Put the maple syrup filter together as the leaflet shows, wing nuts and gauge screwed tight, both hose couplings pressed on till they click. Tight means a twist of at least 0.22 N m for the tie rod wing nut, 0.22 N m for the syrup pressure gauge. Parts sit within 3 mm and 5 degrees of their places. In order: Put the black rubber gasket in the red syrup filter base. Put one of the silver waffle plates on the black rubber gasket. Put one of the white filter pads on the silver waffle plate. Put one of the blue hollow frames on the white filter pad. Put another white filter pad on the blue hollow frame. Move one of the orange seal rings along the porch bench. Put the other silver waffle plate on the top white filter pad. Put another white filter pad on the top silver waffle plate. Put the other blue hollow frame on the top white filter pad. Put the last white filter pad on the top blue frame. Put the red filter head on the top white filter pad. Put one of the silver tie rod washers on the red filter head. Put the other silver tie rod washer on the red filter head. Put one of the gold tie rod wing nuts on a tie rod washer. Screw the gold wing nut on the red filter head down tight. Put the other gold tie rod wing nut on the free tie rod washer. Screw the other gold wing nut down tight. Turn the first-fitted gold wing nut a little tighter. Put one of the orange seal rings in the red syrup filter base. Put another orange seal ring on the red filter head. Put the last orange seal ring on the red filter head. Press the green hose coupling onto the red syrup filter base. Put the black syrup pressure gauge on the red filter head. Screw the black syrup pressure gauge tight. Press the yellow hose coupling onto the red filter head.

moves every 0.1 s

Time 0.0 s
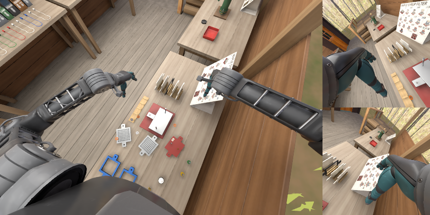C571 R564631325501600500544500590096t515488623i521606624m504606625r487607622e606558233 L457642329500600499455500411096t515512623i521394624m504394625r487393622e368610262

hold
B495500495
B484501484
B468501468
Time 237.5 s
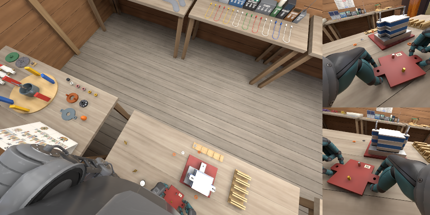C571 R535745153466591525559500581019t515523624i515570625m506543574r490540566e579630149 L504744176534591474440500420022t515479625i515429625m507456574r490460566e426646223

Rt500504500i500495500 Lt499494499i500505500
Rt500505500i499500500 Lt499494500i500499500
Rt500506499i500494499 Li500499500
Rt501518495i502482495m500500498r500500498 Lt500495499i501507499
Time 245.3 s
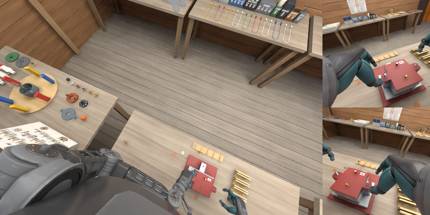C571 R589699181462591519544500590029t515516624i515577626m506543574r490540566e612570142 L542699204538591481455500411029t515484624i515422626m506457574r490460566e432647234

R503484499 L497485501
R501493499 L499493500
hold
R500500500
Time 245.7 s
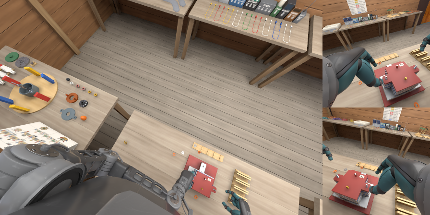C570 R590691186461590519543500590029t515516624i515577626m506543574r490540566e612562146 L542691209538591482456500410029t515484624i515422626m506457574r490460566e431643237

hold
B500500496
B500500486
B500500472
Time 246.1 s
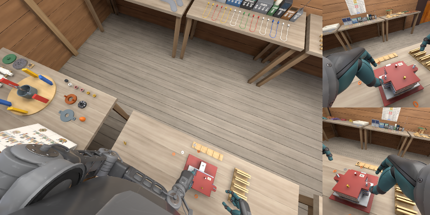C571 R590695181462590519545500589029t515516624i515577626m506543574r490540566e613566142 L543695205537591481454500411029t515484624i515422626m506457574r490460566e432647235

B500500458
B501500445
B501500435
B500500429
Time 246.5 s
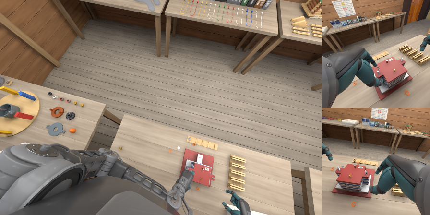C571 R594698178462590520547500588029t515516624i515577626m506543574r490540566e616568141 L547697203537591480453500412029t515484624i515422626m506457574r490460566e436650234

B499500426
B500500425
B500500429
B500500436
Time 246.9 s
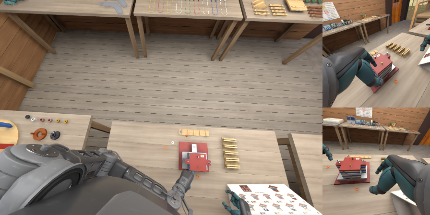C571 R592698179462590520546500589029t515516624i515577626m506543574r490540566e614568142 L545697204537591481453500412029t515484624i515422626m506457574r490460566e434650234

B500500445
B500500457
B500500472
B500500487
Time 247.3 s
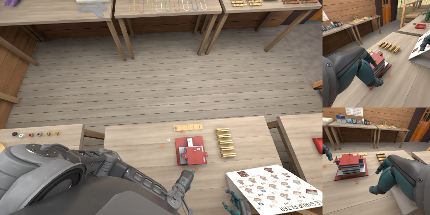C570 R591697186462590519545500589029t515516624i515577626m506543574r490540566e613568146 L543697209537591481455500411029t515484624i515422626m506457574r490460566e432649239

hold
hold
hold
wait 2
Lt500502500i500498500
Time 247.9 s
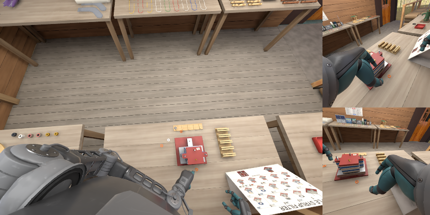C570 R591697186461590519544500590029t515516624i515577626m506543574r490540566e613568146 L543697209538591481455500411029t515484624i515422626m506457574r490460566e432649239

Lt500509501i500489501
Lt499520501i500483501
Lt500521500i500477498
Lt500519498i501483497
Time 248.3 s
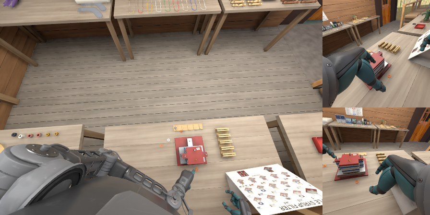C570 R591697186462590519544500590029t515516624i515577626m506543574r490540566e613568146 L543697209538591481455500411060t515504625i515401626m506457574r490460566e432649239

hold
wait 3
Lt500501500
hold
Lt500498501i499502501
